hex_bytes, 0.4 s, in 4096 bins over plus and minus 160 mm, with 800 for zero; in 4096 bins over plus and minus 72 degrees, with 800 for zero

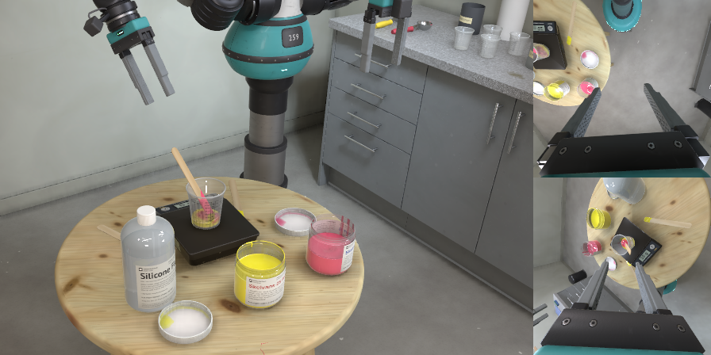R -184 451 1092, 44 86 -26, -74 52 44, 50. L 250 395 1179, 0 100 0, 79 0 61, 80. Camera 744, 3 50 87, 100 -5 0

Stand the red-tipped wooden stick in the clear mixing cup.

done
